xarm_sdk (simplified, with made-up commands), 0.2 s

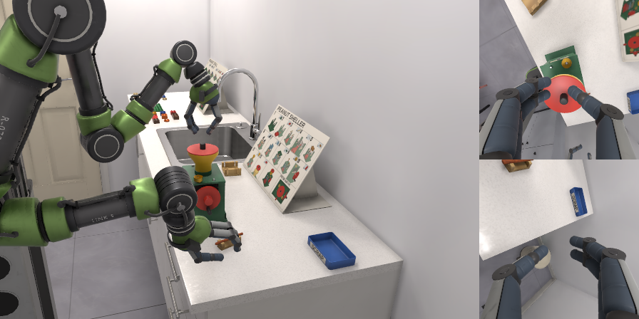R 358 -172 152, 75 14 -65, 66 -23 72, 33, tips 0 -26 145, 12 24 146, -12 24 146. L 418 269 294, -6 5 -100, 88 -47 -7, 26, tips 0 22 145, 12 -20 146, -12 -21 147. Base. Camera 115 -904 709, 32 86 -39, 94 -33 3
right.set_servo_cartesian([357.6, -172.4, 151.7, 132.0, -15.4, 87.4])
right.set_gripper_position(223)
right.move_thumb(0.0, -25.7, 145.5)
right.move_index(11.5, 24.4, 146.4)
right.move_middle(-11.5, 24.4, 146.2)
left.set_servo_cartesian([417.7, 268.8, 293.7, -175.9, -0.8, 61.7])
left.set_gripper_position(173)
left.move_thumb(0.0, 22.2, 145.2)
left.move_index(11.5, -20.4, 146.4)
left.move_middle(-11.5, -20.6, 146.6)
base.move(0.0, 0.0, 0.0)

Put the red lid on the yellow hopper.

right.set_servo_cartesian([357.3, -171.9, 151.8, 132.1, -15.3, 87.4])
right.move_thumb(0.0, -26.0, 145.4)
right.move_index(11.5, 24.4, 146.5)
right.move_middle(-11.5, 24.2, 146.1)
left.set_servo_cartesian([424.0, 350.6, 294.2, -177.4, -0.9, 70.2])
left.set_gripper_position(166)
left.move_thumb(0.0, 21.2, 145.2)
left.move_index(11.5, -20.3, 146.5)
left.move_middle(-11.5, -20.5, 146.7)
